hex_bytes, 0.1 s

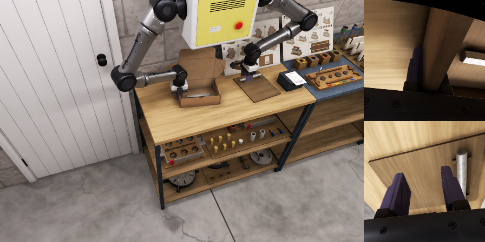R 396 1043 1287, 0 100 0, -36 0 93, 44. L -3 1125 1196, 0 100 0, 99 0 14, 9. Base. Camera 1153, 1 75 66, 100 -1 0

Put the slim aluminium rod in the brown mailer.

6FB8CE83C8057F97DB86F800800800800800800FFF800800800
